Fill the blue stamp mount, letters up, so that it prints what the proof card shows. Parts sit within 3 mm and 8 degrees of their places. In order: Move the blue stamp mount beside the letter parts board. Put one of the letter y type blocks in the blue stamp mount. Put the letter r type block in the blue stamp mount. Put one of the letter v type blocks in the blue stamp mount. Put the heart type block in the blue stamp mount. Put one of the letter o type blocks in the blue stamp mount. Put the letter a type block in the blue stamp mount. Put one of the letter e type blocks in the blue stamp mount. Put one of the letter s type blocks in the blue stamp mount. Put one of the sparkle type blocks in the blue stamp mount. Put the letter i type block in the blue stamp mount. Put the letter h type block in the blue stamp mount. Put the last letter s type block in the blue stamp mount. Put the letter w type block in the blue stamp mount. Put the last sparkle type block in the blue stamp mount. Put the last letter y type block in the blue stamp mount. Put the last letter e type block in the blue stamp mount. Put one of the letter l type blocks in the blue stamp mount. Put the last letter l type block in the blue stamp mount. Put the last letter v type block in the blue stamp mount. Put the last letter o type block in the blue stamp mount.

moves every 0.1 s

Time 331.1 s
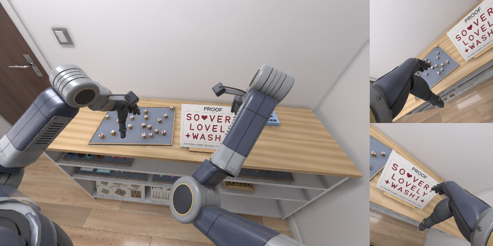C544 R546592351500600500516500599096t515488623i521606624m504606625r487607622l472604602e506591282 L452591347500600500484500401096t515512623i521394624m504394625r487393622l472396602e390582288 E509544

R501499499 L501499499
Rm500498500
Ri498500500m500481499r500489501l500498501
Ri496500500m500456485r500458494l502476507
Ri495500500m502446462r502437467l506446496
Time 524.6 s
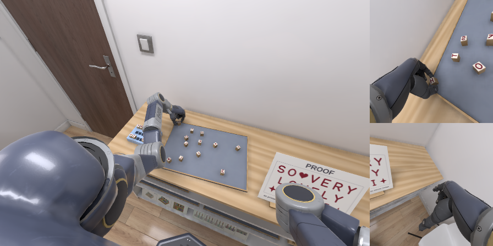C547 R634610234500600500598500519072t515488623i515606624m506544575r490540566l478539560e567600273 L491667407500600500419500442012t515473624i515435625m507457574r490460566l478461560e470615317 E532547

Lt500496500i500504500
Lt500496500i500504500
Li500505500
Lt500497500
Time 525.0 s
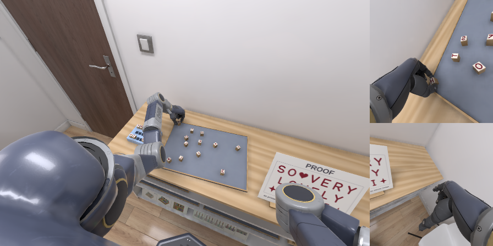C547 R634610234500600500598500519072t515488623i515606624m506544575r490540566l478539560e567600273 L491667407500600500419500442006t515469624i515438626m507457574r490460566l478461560e470615317 E532547

Lt500498499i500503499
Lt500494498i501506497m500500497r500500497l501500497
L500498498i501506498
L500489498t501493498i501506498m500500497r500500497
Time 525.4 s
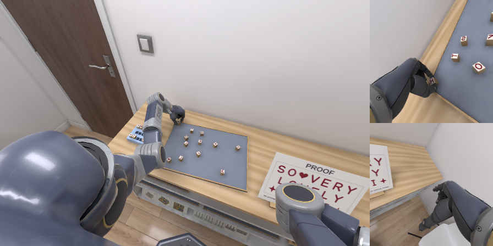C547 R634610234500600500598500519072t515488623i515606624m506544575r490540566l478539560e567600273 L491666406500600500419500442005t515469624i516439625m507457572r490460563l479461557e470615317 E532547

L498478498500499500500m500500497r500500497l501500498
L490469493500497500500m500500497l500500498
L479467487500494500500m500500497r500500497l500500498
L463478478500489500500m500500497l500500498
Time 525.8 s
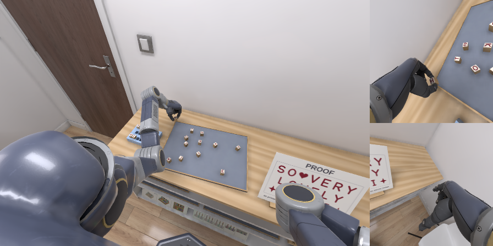C547 R634610234500600500598500519072t515488623i515606624m506544575r490540566l478539560e567600273 L484653403500600501423501436005t515468624i516439625m507457568r490460560l479461555e470617315 E532547

L450492471500485500500
L444499468499483500500m500500497r500499498l500499498
L443500468499483500500
L443500468500484500500
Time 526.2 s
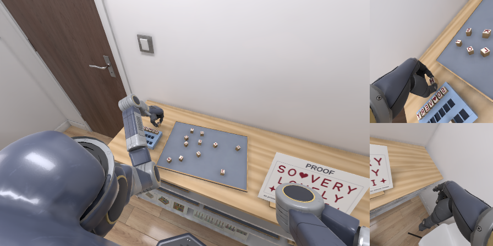C547 R634610235500600500598500519072t515488623i515606624m506544575r490540566l478539560e567600273 L461653390500600501441501419005t515468624i516439625m507456565r490459558l478460553e466626303 E532547

L444500469500484500500m500499499r500498499l500499499
L448500470499484500500
L453500473499486500500
L466504480500490500500
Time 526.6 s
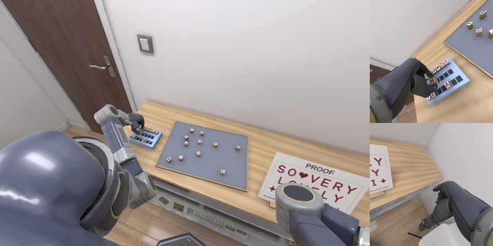C547 R634610235500600500598500519072t515488623i515606624m506544575r490540566l478539560e567600273 L439653378500600501460501408006t515468624i516439625m507456564r490458557l478459552e463630295 E532547

L480508488500494500500
L492506494
hold
L500499500500500501500
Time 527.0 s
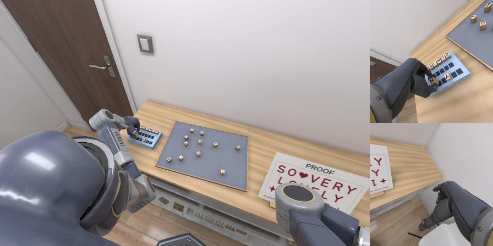C547 R634610235500600500598500519072t515488623i515606624m506544575r490540566l478539560e567600273 L436655376500600500464501407006t515468624i516439625m507456564r490458557l478459552e462630292 E532547

hold
L500499499
hold
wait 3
L500503500
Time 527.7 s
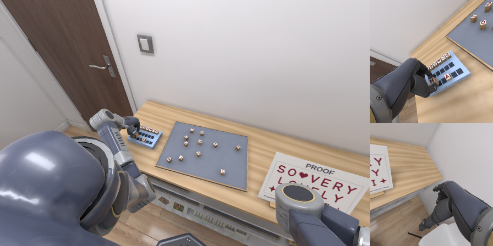C547 R634610235500600500598500519072t515488623i515606624m506544575r490540566l478539560e567600273 L436655376500600500464500407006t515468624i516439625m507456564r490458557l478459552e462630292 E532547

L500507500500499500500
L500509500
L500509499
L500509499
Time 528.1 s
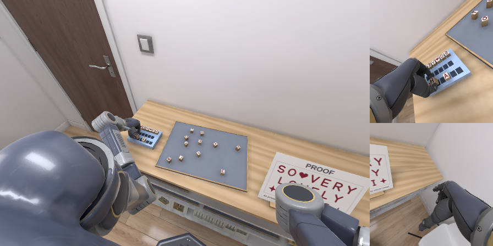C547 R634610235500600500598500519072t515488623i515606624m506544575r490540566l478539560e567600273 L436659376500600500464500407006t515468624i516439625m507456564r490458557l478459552e462631291 E532547

L500507499
L500505499
L500505499
L500504499
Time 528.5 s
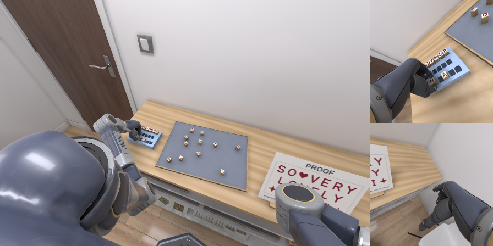C547 R634610235500600500598500519072t515488623i515606624m506544575r490540566l478539560e567600273 L436662376500600500464500407006t515468624i516439625m507456564r490458557l478459552e462631290 E532547

L500502499
L500501499
hold
hold
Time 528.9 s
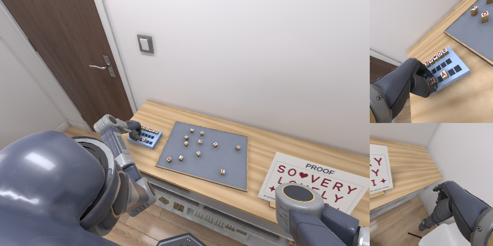C547 R634610235500600500598500519072t515488623i515606624m506544575r490540566l478539560e567600273 L436663376500600500464500407006t515468624i516439625m507456564r490458557l478459552e462631290 E532547

hold
Lt500497499i500503499
Lt500501500i500501500
Lt500501500i500499500
Lt500502500i500497500
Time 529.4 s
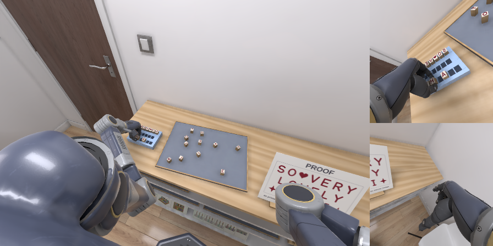C547 R634610235500600500598500519072t515488623i515606624m506544575r490540566l478539560e567600273 L436663376500600500464500407007t515470624i515439625m507456564r490458557l478459552e462631290 E532547

hold
hold
L500494499i500498500m500500502r500502503l500500502
L500484499t500501500m500500504r500501504l500500503
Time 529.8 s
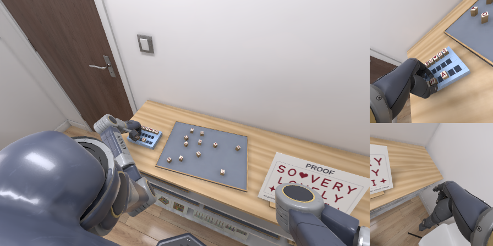C547 R634610235500600500598500519072t515488623i515606624m506544575r490540566l478539560e567600273 L436662376500600500464500407010t515471624i516436625m507456564r490458558l478459552e462631290 E532547

L510480501500504500500l500501503
L528482502500511500500i499499500m500502505r500500502l500500503
L545489504500518500500m499502504r500500502l501502504
L556495505500522500500t500501500m499501504r500500502
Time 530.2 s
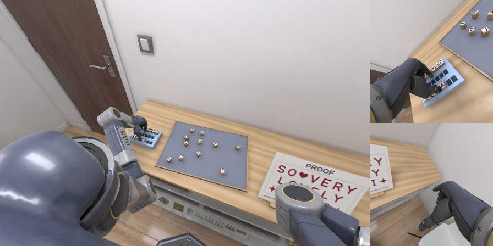C547 R634610235500600500598500519072t515488623i515606624m506544575r490540566l478539560e567600273 L447655378500600501451500413011t515472624i515434625m507457570r490459562l478460557e463630292 E532547

L560500506500524500500r500500502l501501503
L560501506500524499500t500501501m500500502r500500502e510496511
L560501505500524499500m500499502r500500502
L560500505500524499500
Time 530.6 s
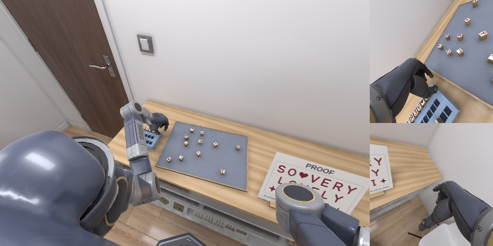C547 R634610235500600500598500519072t515488623i515606624m506544575r490540566l478539560e567600273 L473655380500600500423500436012t515473624i515434625m506458573r490459565l479461560e467629296 E532547

L559500506500524500500r500501501
L559501506500524500500
L560501506500524499500
L560500506500524499500
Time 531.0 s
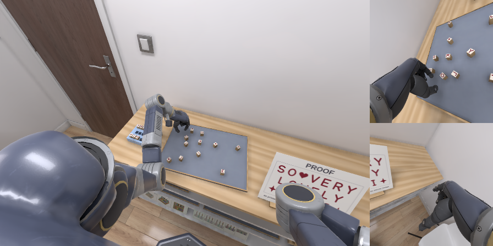C547 R634610235500600500598500519072t515488623i515606624m506544575r490540566l478539560e567600273 L496656383500600500407500464012t515473625i515434625m506457574r490460566l479461560e472624305 E532547

L557500505501523500500
L552501504501521500500
L541504503500516499500
L525509502500510499500
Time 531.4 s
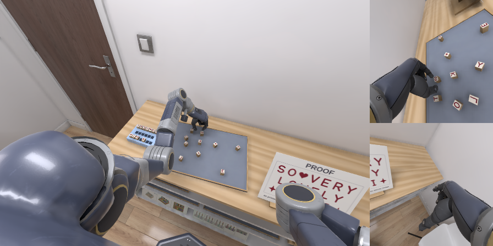C547 R634610234500600500598500519072t515488623i515606624m506544575r490540566l478539560e567600273 L522657386500600500400500499012t515473625i515434625m506457574r490460566l479461560e478615316 E532547

L511510500501505500500
hold
L499500499
hold
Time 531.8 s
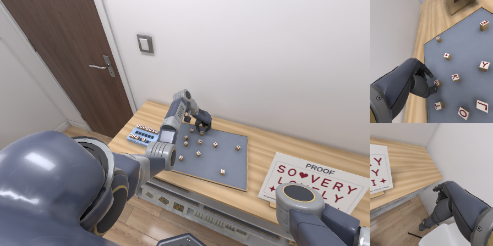C547 R634610234500600500598500519072t515488623i515606624m506544575r490540566l478539560e567600273 L525660386500600500400500504012t515473625i515434625m506457574r490460566l479461560e479613317 E532547

hold
hold
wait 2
L499505499t500501500i500499500
L498512499499501499500
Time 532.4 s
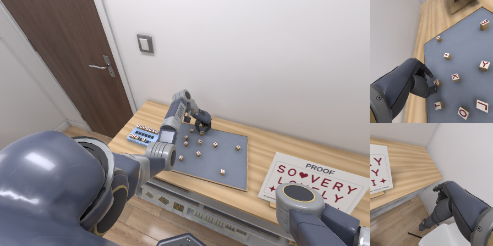C547 R634610234500600500598500519072t515488623i515606624m506544575r490540566l478539560e567600273 L525661386500600500400500504013t515473625i515433625m506457574r490460566l479461560e479614317 E532547

L498514499
L499512500500500500500
L500507499
hold
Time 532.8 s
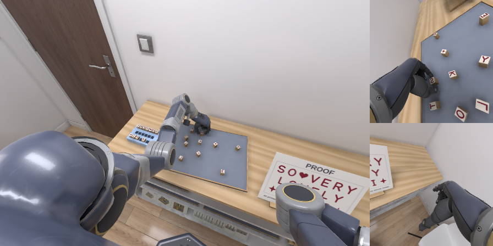C547 R634610234500600500598500519072t515488623i515606624m506544575r490540566l478539560e567600273 L524666386500600499400500504014t515474625i515432625m506457574r490460566l479461560e479613317 E532547

hold
hold
Lt500494500i500504500
hold
Lt500494500i500505500
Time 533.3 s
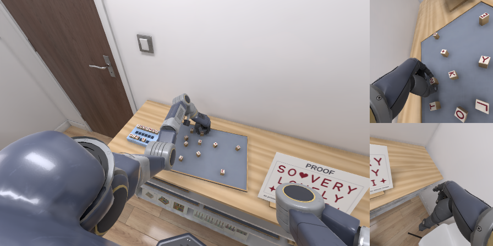C547 R634610234500600500598500519072t515488623i515606624m506544575r490540566l478539560e567600273 L524666386500600500400500504010t515471625i515434625m506457574r490460566l479461560e479613317 E532547

Lt500495500i500505500
Lt500495500i500505500
Lt501497499i501503499
L499500499t501492497i501506498m500500498r500500498l500500498
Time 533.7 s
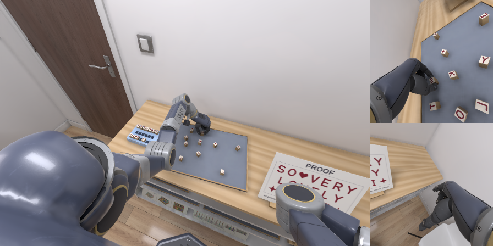C547 R634610234500600500598500519072t515488623i515606624m506544575r490540566l478539560e567600273 L524666386500600500400500504005t515467625i515438626m506457574r490460566l479461560e479613317 E532547

Lm500500497r500500497
L499494499t501491498i501508498m500500497l501500497
L500484499m500500497r500500497
L495474499500498500500m500500497r500500497l501500497
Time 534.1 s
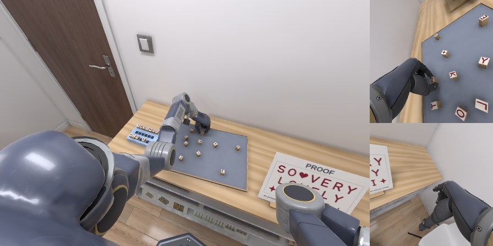C547 R634610234500600500598500519072t515488623i515606624m506544575r490540566l478539560e567600273 L524664386500600500400500504004t515466625i515438626m506456571r490460562l479461557e479613317 E532547

L487466497500494500500m500500497r500500497
L471471495500488500500
L454485492500481500500m500500497r499499498l500499498
L442496491500476500500
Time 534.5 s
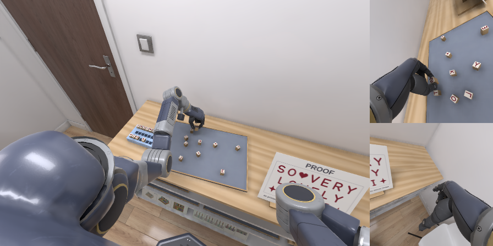C547 R634610234500600500598500519072t515488623i515606624m506544575r490540566l478539560e567600273 L512653384500600500401500486004t515466625i515438626m506456567r490460559l479460554e475619311 E532547

L439500490499475500500
L440500490499475500500m500499498r500499499l500499499
L440500491500475500500
L440500491500475501500
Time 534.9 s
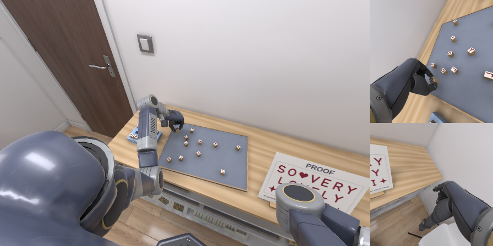C547 R634610235500600500598500519072t515488623i515606624m506544575r490540566l478539560e567600273 L486653381501600500413501450005t515466625i515438626m506455564r490459558l478459553e468627299 E532547

L440500491500475501500
L441499491500475500500
L440499490499475500500
L443499490499476501500
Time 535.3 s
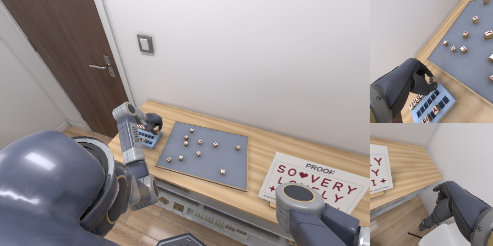C547 R634610235500600500598500519072t515488623i515606624m506544575r490540566l478539560e567600273 L460653377501600500438500421005t515466625i515438626m506455564r490459558l478459553e465630292 E532547

L447500492500477501500
L458502493500482500500
L473506495500488500500
L486507497500494501500
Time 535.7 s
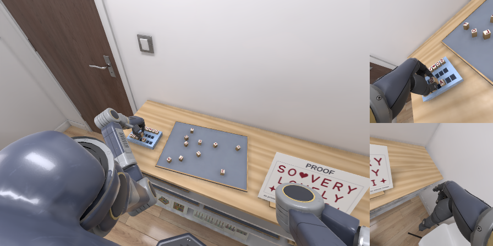C547 R634610235500600500598500519072t515488623i515606624m506544575r490540566l478539560e567600273 L442654374501600500462500407005t515466625i515438626m506455564r490459558l478459553e463631290 E532547

L495504498
hold
hold
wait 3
L501499499
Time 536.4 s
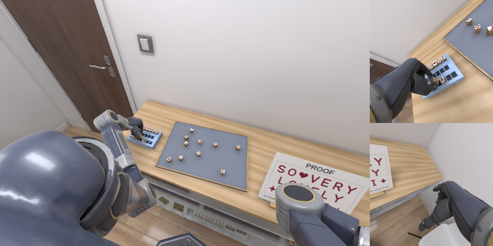C547 R634610235500600500598500519072t515488623i515606624m506544575r490540566l478539560e567600273 L440655374500600500464500407005t515466625i515438626m506455564r490459558l478459553e463631289 E532547

hold
hold
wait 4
L499503500501499499500
L499507500
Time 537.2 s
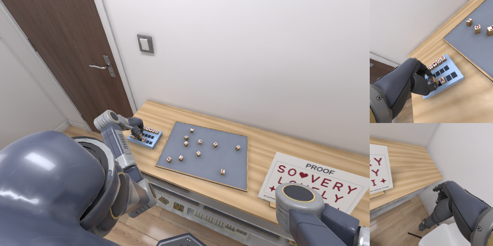C547 R634610235500600500598500519072t515488623i515606624m506544575r490540566l478539560e567600273 L440656374501600500464500407005t515466625i515438626m506455564r490459558l478459553e463632289 E532547

L499509499501500500500
L499509499502500500500
L500508499
L500507499
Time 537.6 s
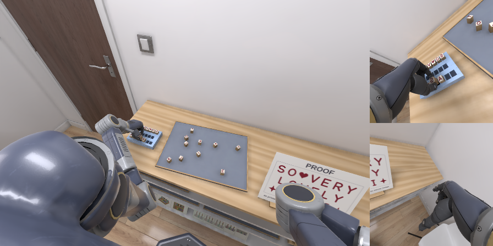C547 R634610235500600500598500519072t515488623i515606624m506544575r490540566l478539560e567600273 L440660374501600502464502407005t515466625i515438626m506455564r490459558l478459553e463632287 E532547

L500506499
L500505499
L500503499
L500502499
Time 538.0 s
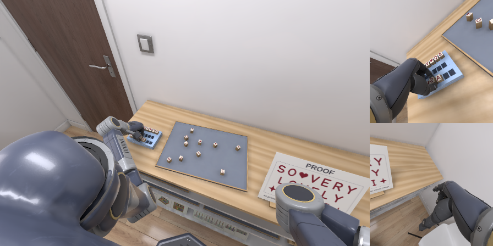C547 R634610235500600500598500519072t515488623i515606624m506544575r490540566l478539560e567600273 L440662374501600502464502407005t515466625i515438626m506455564r490459558l478459553e463632286 E532547

L500501499
hold
hold
Lt501494498i501506498r500499500
Lt500498499i500502499
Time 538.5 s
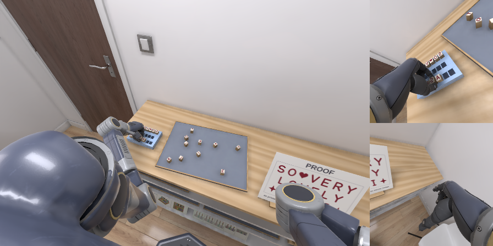C547 R634610235500600500598500519072t515488623i515606624m506544575r490540566l478539560e567600273 L440663374501600502464502407005t515466625i516438626m506455564r490458558l478459553e464632286 E532547

Lt500501500i500499500r500501500
Lt500502500i500498500r500501500
Lt500503500i500497500
Lt500504500i500496500
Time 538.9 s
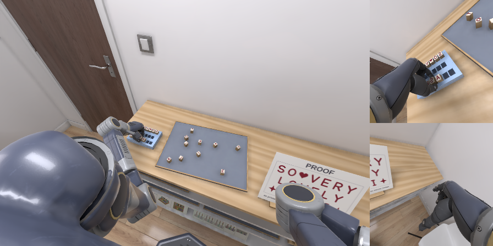C547 R634610235500600500598500519072t515488623i515606624m506544575r490540566l478539560e567600273 L440663374501600502464502407008t515469625i516435625m506455564r490459558l479459553e463632286 E532547

Lt500505500i499497500m500499503r500500503l500502502
Lt500503500i499500500m500499504r500500504l501502503
L500498499i500501500m500502505r500501503l500501505
L500489499m500501504r500500502l500500504
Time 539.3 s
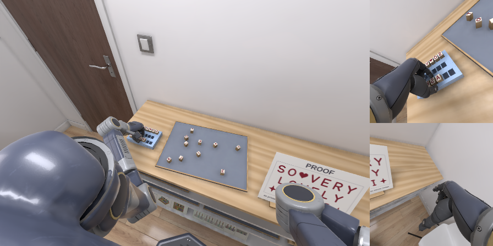C547 R634610235500600500598500519072t515488623i515606624m506544575r490540566l478539560e567600273 L440663374501600502464502407014t515473625i515433626m507455567r490459561l479461555e463632286 E532547

L503481497499501499500m500499503r500500502
L515481488498504497500m500500502r500500502l500500502
L529487477498507495500m500500502r500500502
L540494469497510494500m500500502r500500502
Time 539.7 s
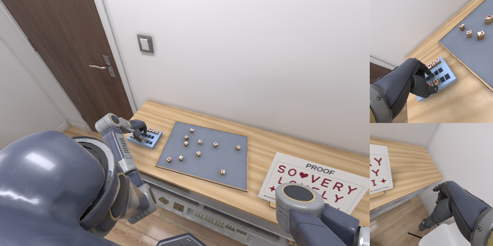C547 R634610235500600500598500519072t515488623i515606624m506544575r490540566l478539560e567600273 L447656369505600500459502409013t515473625i515433626m507456571r490459564l478461559e464633284 E532547

L546499466495511493500m500500502r500500502
L548502465494511492500l501500500
L547503465495511492500
L544503467495511492500m500500501
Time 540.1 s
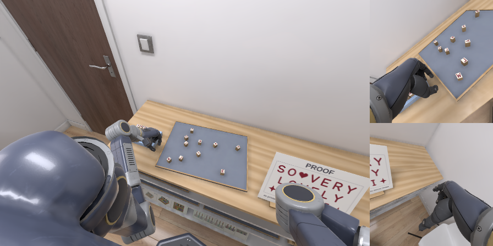C547 R634610235500600500598500519072t515488623i515606624m506544575r490540566l478539560e567600273 L468656354515599491445501417013t515473625i515433626m507456573r490459566l479461559e464634271 E532547

L538504471495510493500
L526508481496507496500
L514512490498503498500
L505509495
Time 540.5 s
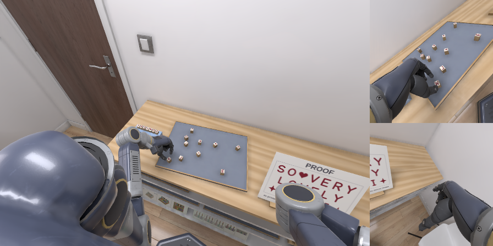C547 R634610235500600500598500519072t515488623i515606624m506544575r490540566l478539560e567600274 L480659346519597484436500423013t515473625i515433626m507456574r490459566l479461559e463635264 E532547

hold
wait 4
L499500500
hold
hold
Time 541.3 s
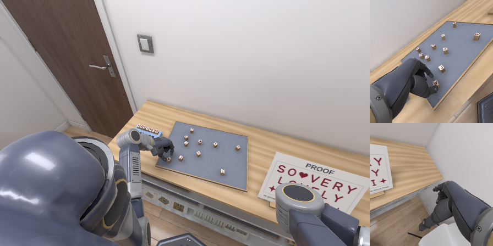C547 R634610235500600500598500519072t515488623i515606624m506544575r490540566l478539560e567600273 L480660345520597484436500423013t515473625i515433626m507456574r490459566l479461559e463634263 E532547

hold
L500499499500501500500
hold
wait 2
L499506498t500501500i500499500
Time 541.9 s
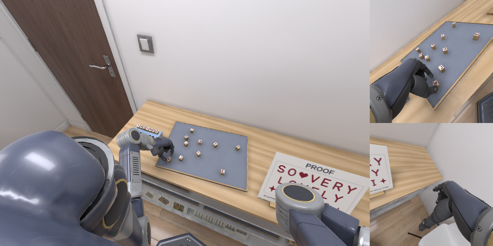C547 R634610235500600500598500519072t515488623i515606624m506544575r490540566l478539560e567600273 L480660345520597484436500423013t515473625i515433626m507456574r490459566l479461559e463634264 E532547

L499512497500501500500
L500514497
L500512498
L500507499
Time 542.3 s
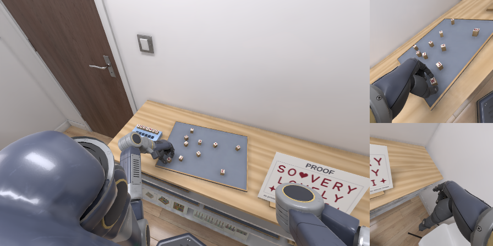C547 R634610235500600500598500519072t515488623i515606624m506544575r490540566l478539560e567600273 L480665344520597483435500424014t515474625i515433626m507456574r490459566l479461559e463634262 E532547

hold
hold
hold
Lt500493500i500505500
hold
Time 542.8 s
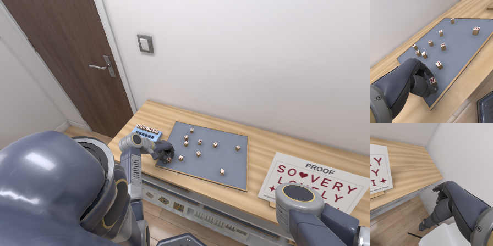C547 R634610235500600500598500519072t515488623i515606624m506544575r490540566l478539560e567600273 L480666344520597483435500424010t515471625i515435626m507456574r490459566l479461559e463634261 E532547

Lt500494500i500506500
Lt500494500i500506500
Lt500498499i500503499
Lt501493498i501506498m500500499r500500499l500500499
Lt501492497i501508497m500500497r500500497l500500497
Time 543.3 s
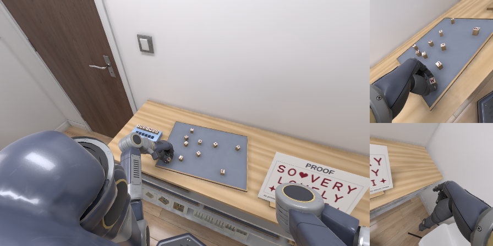C547 R634610235500600500598500519072t515488623i515606624m506544575r490540566l478539560e567600273 L480666344520597483435500424005t515468625i515438626m507456574r490459565l479461559e463634261 E532547

Lt501491498
L499495499i501508498m500500497r500500497l501500497
L499486499m500500497r500500497
L497476502m500500497l500499498
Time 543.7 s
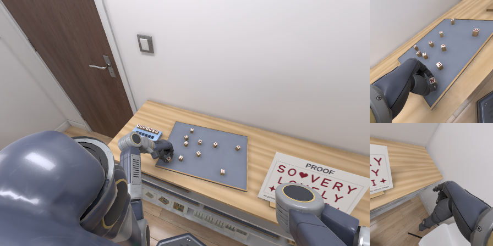C547 R634610235500600500598500519072t515488623i515606624m506544575r490540566l478539560e567600273 L480664344520597483435500424005t515467625i515438626m507456570r490460561l479461556e463634262 E532547

L493467506500498500500m500500497r500500497l500500498
L482470514500494499500
L468484525500490499500m500500497r499499498l500499498
L458496533499488500500
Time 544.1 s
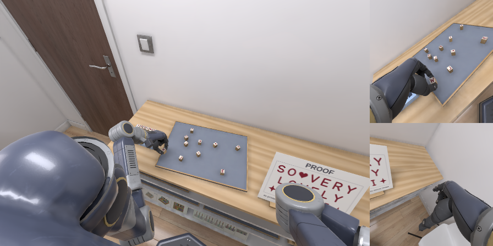C547 R634610235500600500598500519072t515488623i515606624m506544575r490540566l478539560e567600274 L472653351522597485442501419005t515467625i515438626m507456567r490459559l479460553e464634272 E532547

L456499536499487500500
L458499534500487500500m500500499r500499499
L462499530501488501500
L470502523501490501500
